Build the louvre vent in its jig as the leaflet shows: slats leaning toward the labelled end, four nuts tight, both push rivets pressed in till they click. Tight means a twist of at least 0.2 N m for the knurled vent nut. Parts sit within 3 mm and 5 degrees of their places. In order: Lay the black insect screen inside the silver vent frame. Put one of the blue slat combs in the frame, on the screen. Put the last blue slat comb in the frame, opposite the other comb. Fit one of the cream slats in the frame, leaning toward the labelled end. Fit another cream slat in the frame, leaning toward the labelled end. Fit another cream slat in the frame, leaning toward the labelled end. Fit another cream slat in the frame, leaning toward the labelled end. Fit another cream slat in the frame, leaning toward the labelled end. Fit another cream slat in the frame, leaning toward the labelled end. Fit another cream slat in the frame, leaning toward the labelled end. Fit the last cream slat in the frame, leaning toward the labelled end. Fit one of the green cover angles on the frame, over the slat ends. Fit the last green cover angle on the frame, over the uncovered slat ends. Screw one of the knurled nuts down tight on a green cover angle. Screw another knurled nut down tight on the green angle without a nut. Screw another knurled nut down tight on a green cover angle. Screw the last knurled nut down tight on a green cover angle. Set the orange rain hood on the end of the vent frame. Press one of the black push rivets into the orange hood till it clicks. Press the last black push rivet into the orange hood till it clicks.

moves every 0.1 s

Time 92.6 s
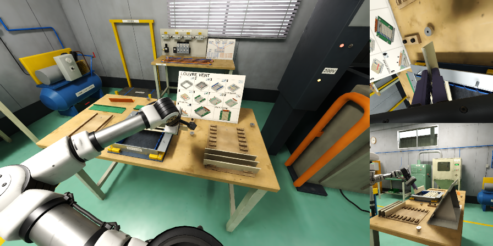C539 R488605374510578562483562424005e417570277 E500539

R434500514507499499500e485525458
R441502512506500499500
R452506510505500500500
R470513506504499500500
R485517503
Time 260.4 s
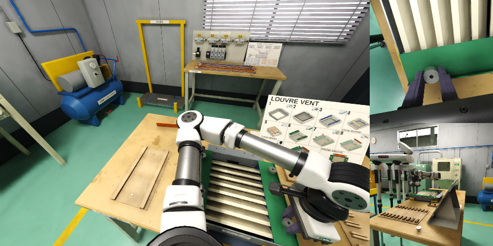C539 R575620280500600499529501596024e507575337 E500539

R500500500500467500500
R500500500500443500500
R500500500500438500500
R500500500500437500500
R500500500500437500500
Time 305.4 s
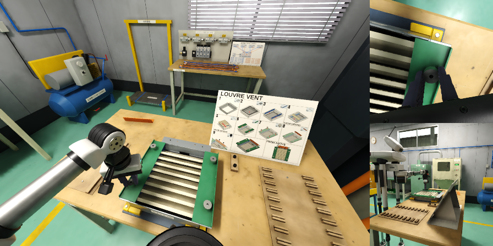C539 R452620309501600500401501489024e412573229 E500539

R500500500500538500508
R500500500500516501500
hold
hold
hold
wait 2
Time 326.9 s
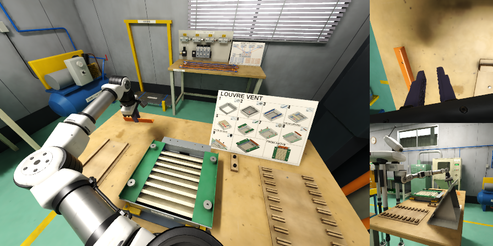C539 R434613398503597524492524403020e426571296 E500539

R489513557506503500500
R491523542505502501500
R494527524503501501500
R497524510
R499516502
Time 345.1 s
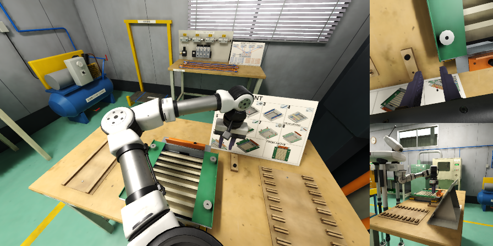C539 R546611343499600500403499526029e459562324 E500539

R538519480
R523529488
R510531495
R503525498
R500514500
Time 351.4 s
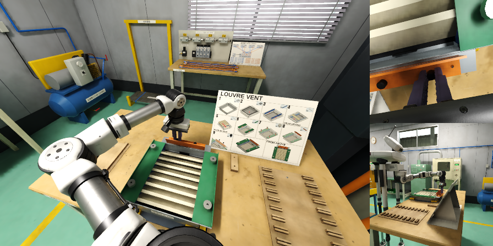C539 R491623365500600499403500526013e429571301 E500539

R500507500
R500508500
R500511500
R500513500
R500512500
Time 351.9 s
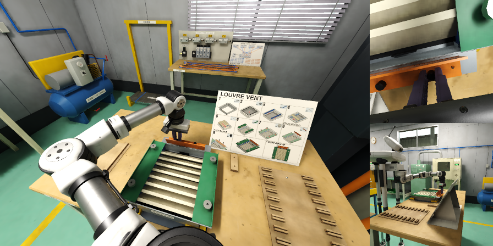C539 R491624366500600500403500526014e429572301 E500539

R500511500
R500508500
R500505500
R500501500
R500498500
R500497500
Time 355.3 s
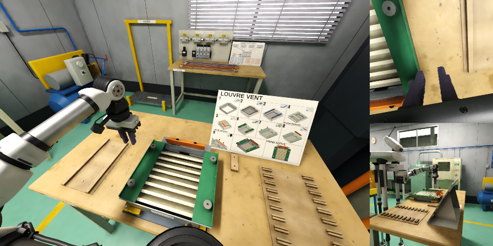C539 R443601341500600500403500523023e414562259 E500539

R488498495
R496500498500501500500
R500500500
hold
hold
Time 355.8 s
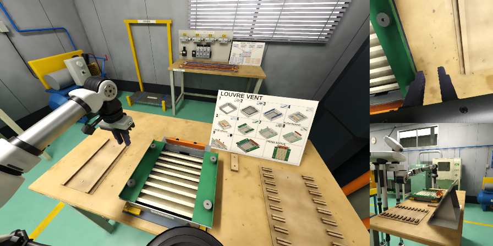C539 R440601340501600500403501526023e413562257 E500539

hold
hold
hold
hold
hold
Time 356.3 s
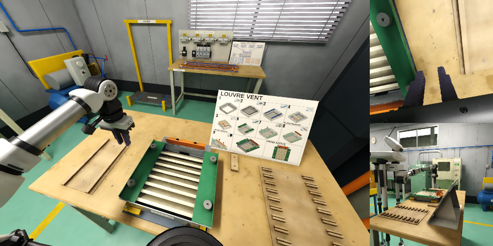C539 R440601340501600500403501526023e413562257 E500539

done
